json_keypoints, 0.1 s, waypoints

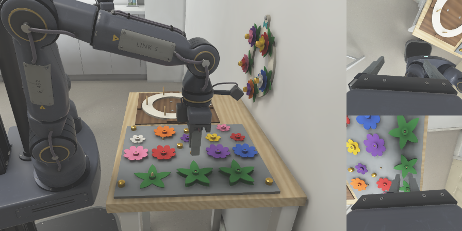R 382 -380 97, 0 0 -100, -29 -96 0, 23. L 300 277 251, 0 0 -100, 0 -100 0, 110. Base. Camera 127 -875 473, 33 82 -47, 93 -37 1
{"right": {"points": [382.0, -380.8, 216.8, 387.9, -359.9, 96.9, 375.6, -400.9, 96.8]}, "left": {"points": [300.0, 277.2, 370.6, 299.8, 212.1, 250.6, 299.8, 342.1, 250.6]}, "base": [0.0, 0.0, 0.000]}

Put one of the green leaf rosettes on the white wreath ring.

{"right": {"points": [383.2, -391.5, 182.5, 389.6, -370.8, 62.6, 376.2, -411.5, 62.5]}, "left": {"points": [299.6, 277.3, 370.6, 299.5, 212.3, 250.6, 299.5, 342.3, 250.6]}, "base": [0.6, 0.1, 0.000]}
